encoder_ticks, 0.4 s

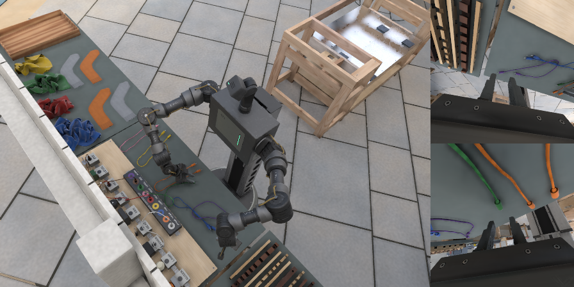R joints 81 18 -111 98 -47 28 30, 355 -22 58, -57 42 -71, -60 -80 0, 31. L joints 124 42 -140 91 -79 40 -44, 462 429 242, -34 -6 -94, 18 -98 0, 27. Torso joints 775. Base. Camera 923 640 1745, -41 -38 -83, -77 63 9
2966,2251,785,3165,1517,2368,2384,31,3460,2526,456,3083,1145,2499,1545,27,775,0,0,2048

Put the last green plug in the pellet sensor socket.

2934,2222,743,3105,1542,2371,2338,24,3461,2527,457,3085,1144,2499,1547,27,775,0,0,2048
